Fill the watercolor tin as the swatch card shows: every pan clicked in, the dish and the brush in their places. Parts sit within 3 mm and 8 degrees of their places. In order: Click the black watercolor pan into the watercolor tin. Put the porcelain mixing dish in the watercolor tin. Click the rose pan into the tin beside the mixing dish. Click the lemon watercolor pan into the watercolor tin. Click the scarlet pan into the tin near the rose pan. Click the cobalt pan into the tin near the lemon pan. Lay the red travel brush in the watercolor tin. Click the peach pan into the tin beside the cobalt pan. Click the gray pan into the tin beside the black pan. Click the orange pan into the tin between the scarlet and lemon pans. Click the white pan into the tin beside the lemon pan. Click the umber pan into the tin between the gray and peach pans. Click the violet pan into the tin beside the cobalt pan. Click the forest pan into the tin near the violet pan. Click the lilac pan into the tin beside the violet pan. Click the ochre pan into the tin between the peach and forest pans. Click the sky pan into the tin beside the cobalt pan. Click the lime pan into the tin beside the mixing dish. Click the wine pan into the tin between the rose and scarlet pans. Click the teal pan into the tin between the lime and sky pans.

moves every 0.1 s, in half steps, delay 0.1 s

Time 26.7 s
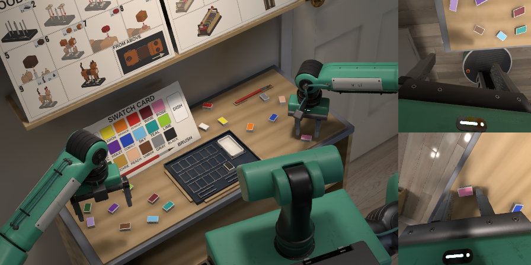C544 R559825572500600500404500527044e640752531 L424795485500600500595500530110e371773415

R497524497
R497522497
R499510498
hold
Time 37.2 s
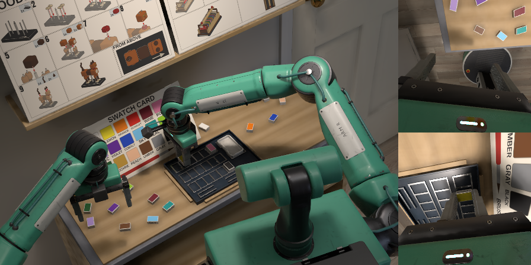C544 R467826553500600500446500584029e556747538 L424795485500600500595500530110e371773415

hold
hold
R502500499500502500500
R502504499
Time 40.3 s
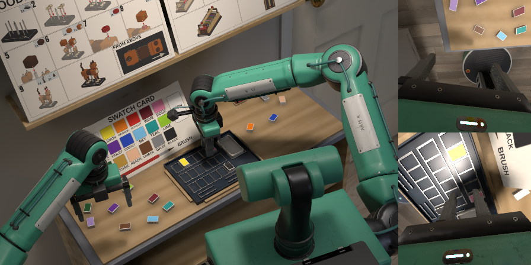C544 R487822561496600499471500596032e576741541 L424795485500600500595500530110e371773415

R517502594499526503500
R507500595499528504500
R500500596501528504500
R496502595501526504500
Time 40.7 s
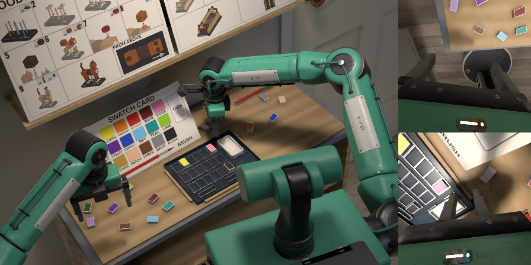C544 R490823584493600499494501600032e575749544 L424795485500600500595500530110e371773415

R490502597502526506500
R487502594502526506500
R487502581501526504500
R488504566503526503500
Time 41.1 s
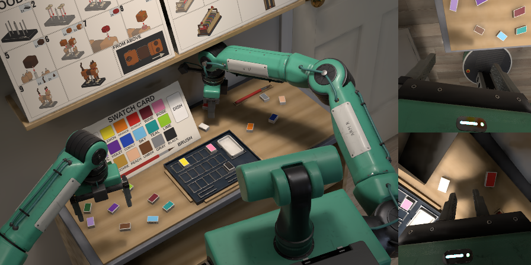C544 R488823605489599500514501599032e563760545 L424795485500600500595500530110e371773415

R491504546503524503500
R495504527503520503500
R498506513
R501508502
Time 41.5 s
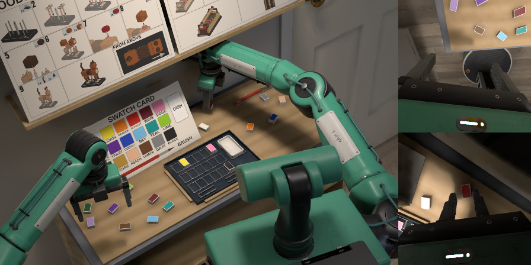C544 R486825614488599503530501595032e556765544 L424795485500600500595500530110e371773415

hold
hold
hold
R501506497
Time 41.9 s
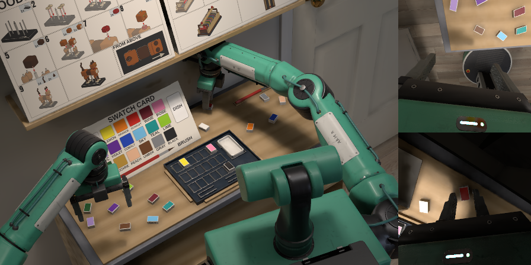C544 R485826615488599504530500596032e556766544 L424795485500600500595500530110e371773415

R501516497
R503514497
R504508499
hold
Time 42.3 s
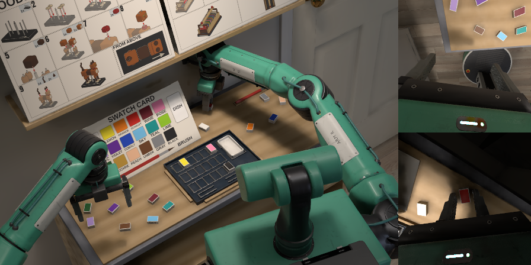C544 R485829615487599504530500596032e556767545 L424795485500600500595500530110e371773415

hold
R503498497501502502477
hold
R504496499500500500500
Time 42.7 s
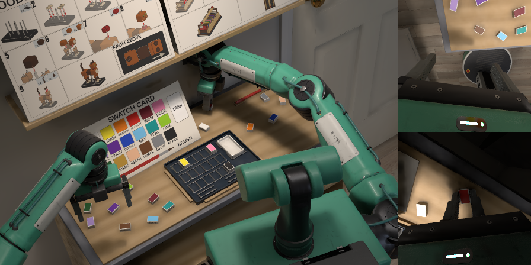C544 R485829615487599504531500595018e557767545 L424795485500600500595500530110e371773415

hold
R501496497
R503482497
R503468497500498500500
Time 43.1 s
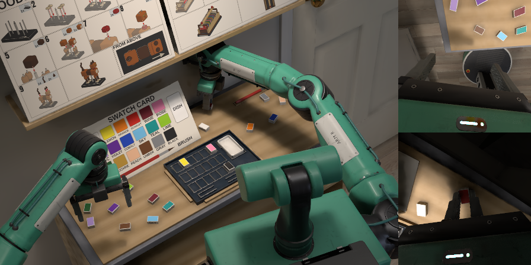C544 R485827615487599504530500595018e556766544 L424795485500600500595500530110e371773415

R506472492500488500500
R507486483500476500500
R510494473501468502500
R511494466501464502500
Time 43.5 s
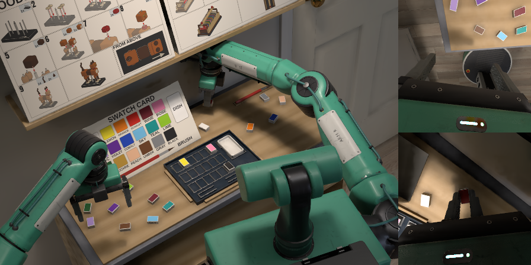C544 R486824611487599502515500599018e560763545 L424795485500600500595500530110e371773415

R514492461500464500500e529480504
R513494459498464501500e524480502
R511494460498464501500e524486502
R511496460500464500500e525492504
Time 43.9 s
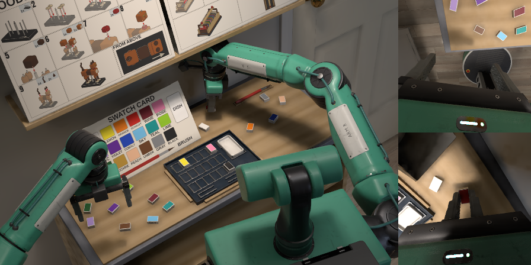C544 R488823603486599498487500599018e568758546 L424795485500600500595500530110e371773415

R511496460500464500500
R513496459498464501500
R511496460498464501500
R511496460500464500500
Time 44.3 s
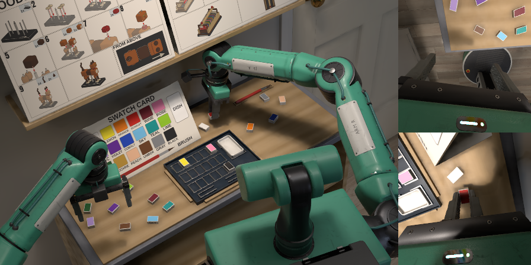C544 R491822595487599494460500592018e574755546 L424795485500600500595500530110e371773415

R511496460500464500500
R511496460500464500500
R509496459500464500500
R509496459500464500500
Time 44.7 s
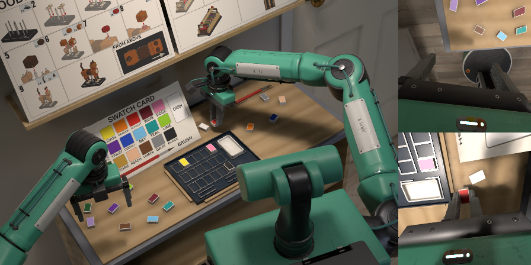C544 R492822587489599492439500579018e578754547 L424795485500600500595500530110e371773415

R509496461498464501500
R507496459498464501500
R507498459500464500500
R505498460500464500500
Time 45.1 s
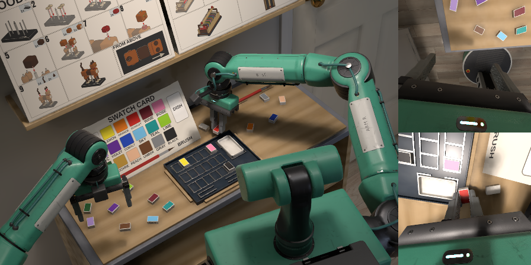C544 R494822577493599489417500556018e582753547 L424795485500600500595500530110e371773415

R503498461500464500500
R502498459500464500500
R500498460498464501500
R498498460498464501500
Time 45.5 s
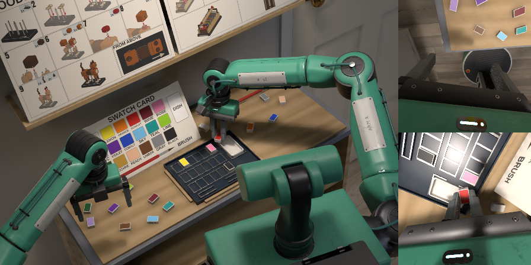C544 R494822569496599487405500531018e583753547 L424795485500600500595500530110e371773415

R493498462500464500500
R489498464500464500500
R483498466500464500500
R478498469500464500500
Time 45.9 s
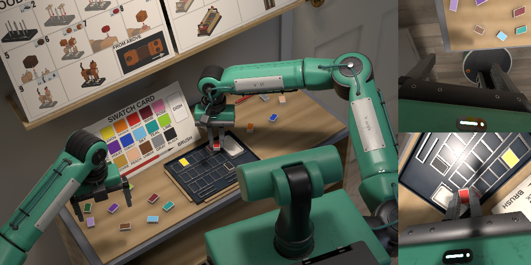C544 R492822562500599486400501507018e582753547 L424795485500600500595500530110e371773415

R471498479500464500500
R468500488501464502500
R466500495501464502500
R467500501501464502500
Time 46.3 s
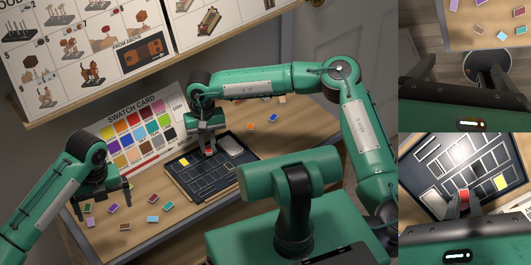C544 R484822558503599487403500476018e572756546 L424795485500600500595500530110e371773415

R470500504500464500500
R477500506500466500500
R487502505500468500500
R492506503501474502500
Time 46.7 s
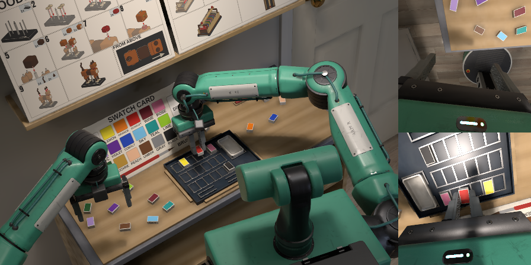C544 R478823559507599488413500451018e565758545 L424795485500600500595500530110e371773415

R498512501501486502500e487506498
R502518499
R502512499
hold
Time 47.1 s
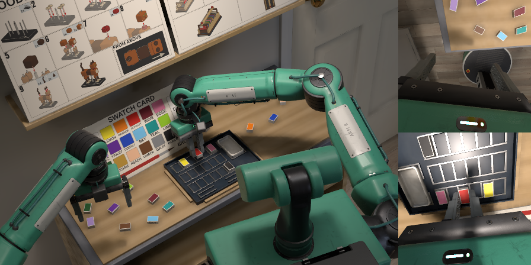C544 R477826560507599489416500446018e564759545 L424795485500600500595500530110e371773415

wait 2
R503500497
R505504496
R503506497
R502508499
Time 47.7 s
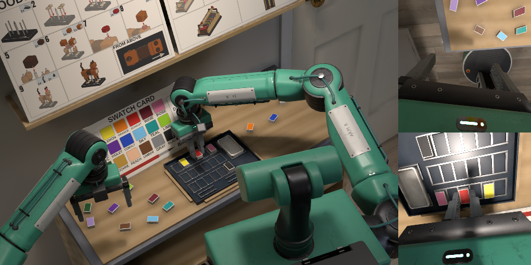C544 R478827559507599489416500446018e564760545 L424795485500600500595500530110e371773415

R502512499
R503516497
R503518497
hold
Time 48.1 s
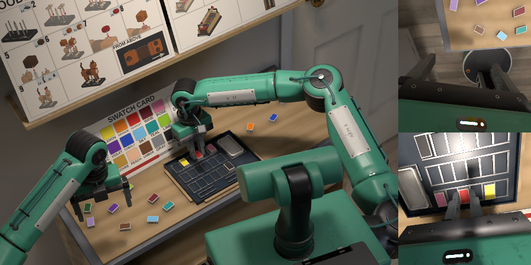C544 R478828559507599489416500446018e564760545 L424795484500600500595500530110e371773415

R502506499
R502498499498500501510
R502496499500500500506
hold
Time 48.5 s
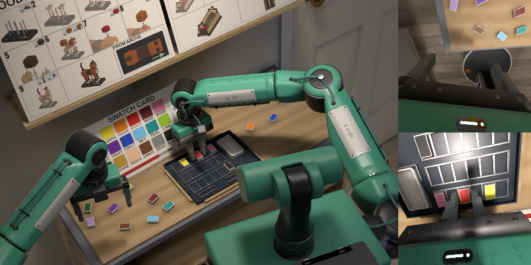C544 R478828560507599489416500446024e564760545 L424795485500600500595500530110e371773415

R503496497
hold
hold
hold
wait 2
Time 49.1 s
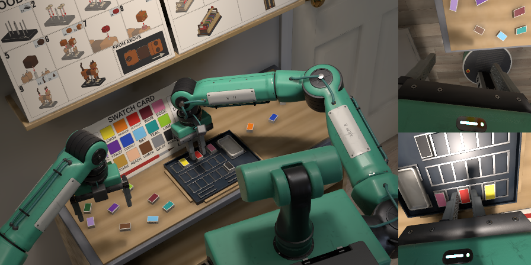C544 R478828559508599489416500446024e564760545 L424795485500600500595500530110e371773415

R501500497
hold
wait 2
R504480499
R504464501500498500500
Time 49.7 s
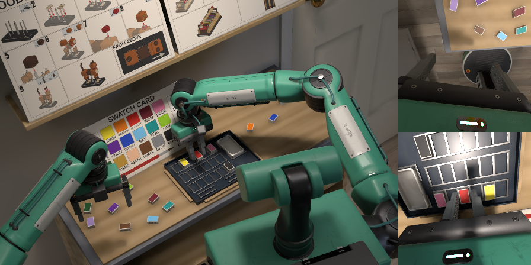C544 R478828559508599489416500446024e564760545 L424795485500600500595500530110e371773415

R518470508501494502500
R535486519503490503520
R556494533503488503500
R573496544503486503500
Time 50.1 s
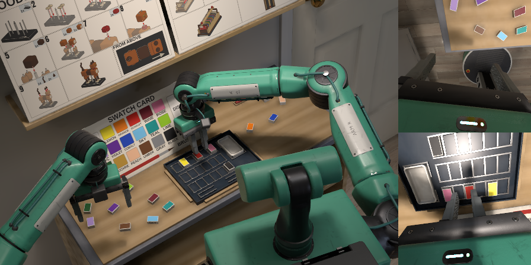C544 R483823562507599491419500441036e571758546 L424795485500600500595500530110e371773415

R583498549503486503500
R588498551503486503500
R589500553503486503500
R588500551503486503500e566500502
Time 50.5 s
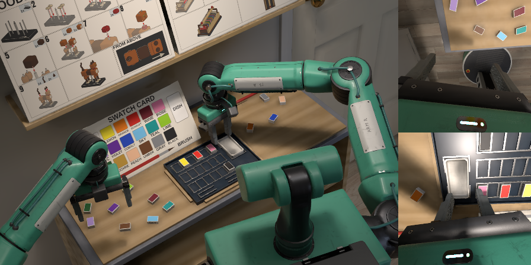C544 R501822574505600494426500433044e588758548 L424795485500600500595500530110e371773415

R588500551505486502500
R587500552505486502500
R587502554503486503500
R587504552503486503500
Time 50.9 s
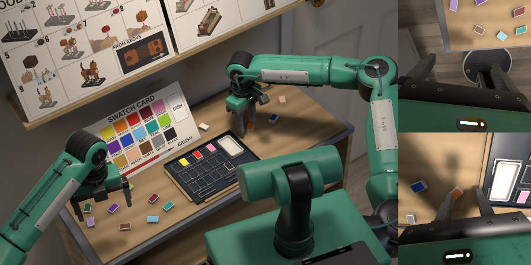C544 R519823586503600497434500425044e603759548 L424795485500600500595500530110e371773415

R578504544503488503500
R563504535503488503500
R543504525503488503500
R527506516503490501500
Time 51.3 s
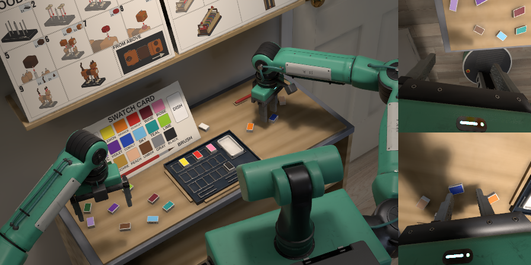C544 R535824595501600499441500419044e614762546 L424795485500600500595500530110e371773415

R513506506501494502500
R504506501
hold
R501500497
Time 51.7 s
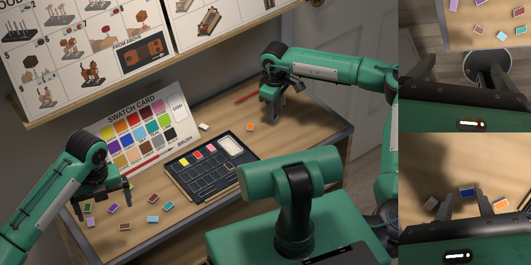C544 R537826597500600500444500417044e615763546 L424795485500600500595500530110e371773415

hold
R502498499
hold
R498502494500498500500
R495506491500496500500
R497510492
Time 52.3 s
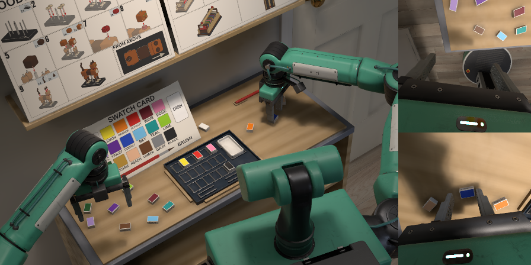C544 R537826596500600500445500416044e615763546 L424795485500600500595500530110e371773415

R501512496
R502510499
R502508499
hold
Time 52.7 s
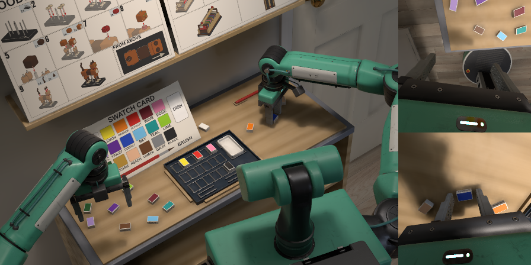C544 R536829596500600500446500416044e615764546 L424795485500600500595500530110e371773415

hold
R501498497500500500474
hold
hold
